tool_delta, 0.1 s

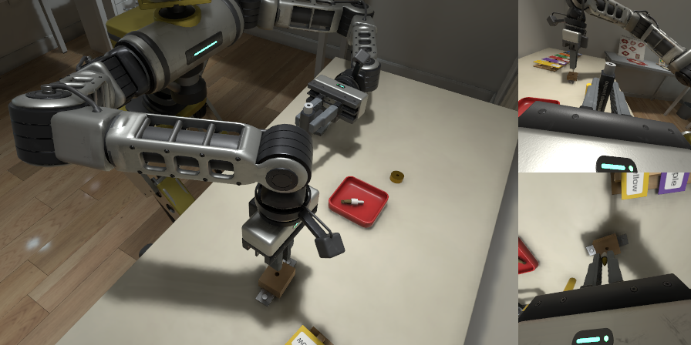R 28 507 302, 1 100 -1, -62 0 -78, 11. L 88 448 553, -65 0 -76, -76 0 65, 21. Base. Camera 570, 0 73 69, 100 1 0

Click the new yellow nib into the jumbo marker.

R487472472500500500489 L500500500500500500480 B500500500
